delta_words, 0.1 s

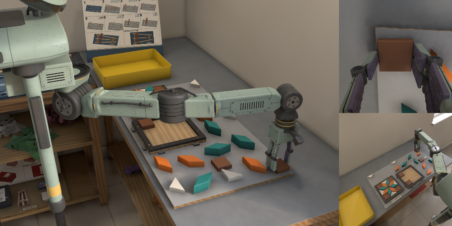R 363 844 1150, 0 100 0, -91 0 -41, 53. Base. Camera 886, -1 49 87, 100 1 0

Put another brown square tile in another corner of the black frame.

R up 5 close 8 B500500500
